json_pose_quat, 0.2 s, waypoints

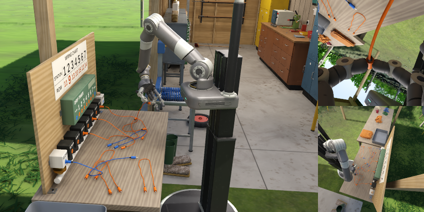R 347 -154 245, -5 80 -60, -83 -37 -42, 6, tips 0 -17 158, 30 94 177, 0 12 161, -30 95 176. Base. Camera 589 1739 1005, -15 -91 -38, -99 15 3
{"arm": {"position": [0.347, -0.154, 0.245], "rotation": [0.385, -0.795, 0.408, 0.230], "gripper": 0.006, "thumb": [0.000, -0.017, 0.158], "index": [0.030, 0.094, 0.177], "middle": [0.000, 0.012, 0.161], "ring": [-0.030, 0.095, 0.176]}, "base": [0.000, 0.000, 0.000]}

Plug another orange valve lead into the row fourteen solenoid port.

{"arm": {"position": [0.355, -0.132, 0.366], "rotation": [0.536, -0.712, 0.442, 0.105], "gripper": 0.000, "thumb": [0.000, 0.005, 0.143], "index": [0.030, 0.095, 0.176], "middle": [0.000, -0.022, 0.134]}, "base": [0.000, 0.000, 0.001]}
